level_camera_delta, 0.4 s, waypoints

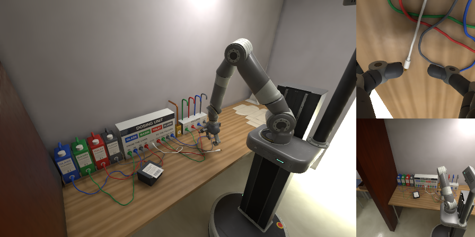R 243 733 971, 5 99 10, -41 -7 91, 38, tips 0 -32 158, 30 124 158, 0 29 160, -30 125 157. Base. Camera 841, -1 48 88, 100 1 0

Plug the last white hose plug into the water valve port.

R545543507499525499501t500500500i500502498m500500500r500500499 B500500500
